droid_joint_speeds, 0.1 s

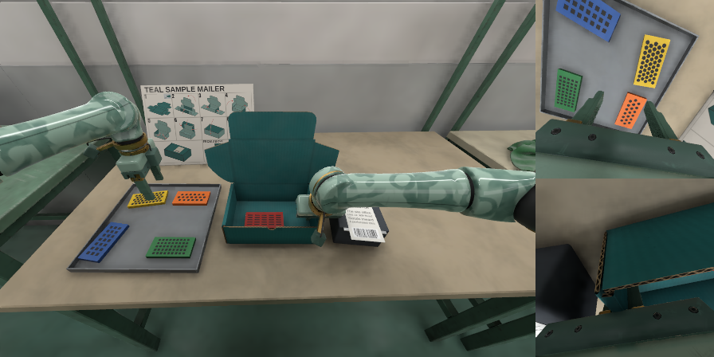R joints 97 34 -103 107 81 -85 107, 554 -127 823, 41 0 -91, 1 100 0, 9. L joints 102 46 -91 76 125 -109 -17, 598 322 904, 0 0 -100, 99 12 0, 71. Torso joints 239. Base. Head 0 41. Camera 194 0 1281, 76 0 -65, 0 -100 0

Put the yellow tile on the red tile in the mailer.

[0.00, 0.00, 0.00, 0.00, 0.00, 0.00, 0.00, 1.00, -0.24, -0.16, 0.15, -0.91, -0.20, 0.14, -0.70, 0.35, -0.001, 0.000, 0.000, 0.00, 0.00, 0.00]
